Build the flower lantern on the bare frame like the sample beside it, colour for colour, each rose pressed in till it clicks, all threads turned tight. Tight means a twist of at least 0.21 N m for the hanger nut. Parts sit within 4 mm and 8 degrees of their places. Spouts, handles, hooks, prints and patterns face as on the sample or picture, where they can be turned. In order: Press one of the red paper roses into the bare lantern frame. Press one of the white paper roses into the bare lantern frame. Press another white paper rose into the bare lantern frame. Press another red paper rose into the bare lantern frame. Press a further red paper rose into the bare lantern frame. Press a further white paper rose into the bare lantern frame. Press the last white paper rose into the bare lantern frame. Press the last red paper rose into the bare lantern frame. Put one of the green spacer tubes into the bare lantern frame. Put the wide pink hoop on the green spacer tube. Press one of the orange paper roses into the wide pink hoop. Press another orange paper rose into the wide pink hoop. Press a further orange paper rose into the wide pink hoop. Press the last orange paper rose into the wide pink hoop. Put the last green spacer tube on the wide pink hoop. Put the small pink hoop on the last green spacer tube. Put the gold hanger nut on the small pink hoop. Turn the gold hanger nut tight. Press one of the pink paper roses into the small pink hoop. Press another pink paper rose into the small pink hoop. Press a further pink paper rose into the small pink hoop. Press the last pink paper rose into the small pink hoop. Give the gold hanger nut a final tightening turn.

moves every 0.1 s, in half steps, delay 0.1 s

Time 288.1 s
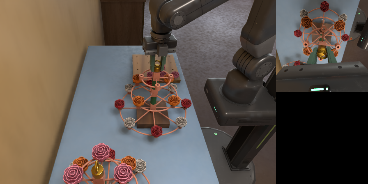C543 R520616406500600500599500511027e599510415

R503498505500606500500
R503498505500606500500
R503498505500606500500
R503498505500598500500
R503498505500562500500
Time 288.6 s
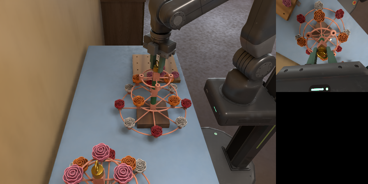C543 R519616406500600500565500424027e599510415

hold
hold
R503498503500500500500
hold
hold
R502498501500500500500
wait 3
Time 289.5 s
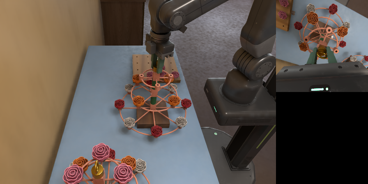C543 R519616406500600500549500413027e598510415

R502498501500500500500
hold
hold
hold
R502498501500500500512
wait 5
R500500500
R502500500500470500500
R502500501500428500500
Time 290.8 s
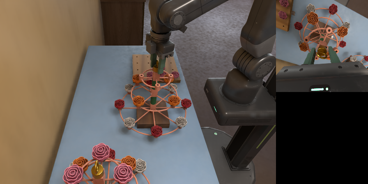C543 R519616406500600500549500413039e598510415

R503498503500402500500
R503498503500396500500
R502500501500394500500
R502500500500394500500
R500500500500394498500
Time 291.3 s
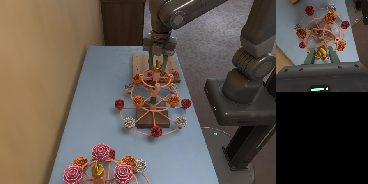C543 R520616407500600500597500477039e599510415

R500498500500394498500
R500500502500396500500
R502500501498396500500
R502498500500394500500
R502498500500394500500
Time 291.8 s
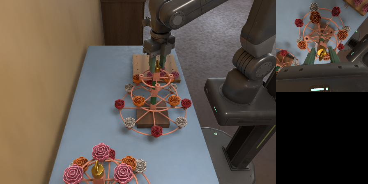C543 R520616407500600500574500568039e598510415

R502500500500394500500
R500500502500394500500
R500498502500394500500
R502498500500394500500
R502500500500394500500
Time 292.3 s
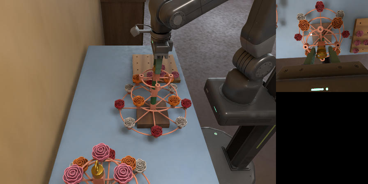C543 R520616407500600500485500599039e599510415

R500500500500396500500
R500500502500396500500
R502498501500394500500
R502498501500394500500
R502498500500394500500
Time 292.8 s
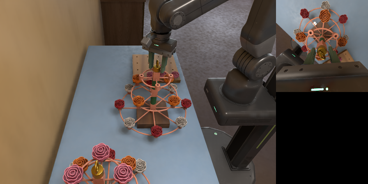C543 R520616407500600500410500543039e599510415

R500500500500394500500
R500500500500394500500
R500500502500394500500
R502498501500394500500
R502498500500396500500
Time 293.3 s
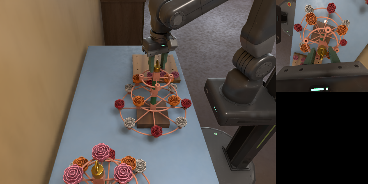C543 R520616407500600500414500449039e599510415

R502500500500396500500
R500500500500394500500
R500500502498394500500
R502498501498422500500
R502498500500464500500
